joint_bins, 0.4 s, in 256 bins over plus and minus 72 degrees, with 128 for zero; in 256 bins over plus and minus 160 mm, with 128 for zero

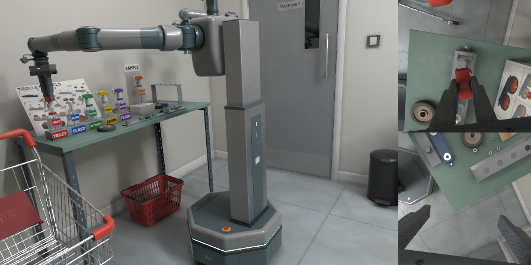R joints 123 57 -102 113 -68 97 2, 512 -327 1217, 0 0 -100, 79 -61 0, 125. L joints 96 65 -96 60 -87 90 -78, 618 674 1048, 0 0 -100, 96 30 0, 23. Torso joints 773. Base. Camera -887 1410 1222, 59 -76 -26, -80 -60 -8

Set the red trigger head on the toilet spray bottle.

128 128 128 128 128 128 128 250 126 128 128 128 128 127 128 0 128 128 128 128
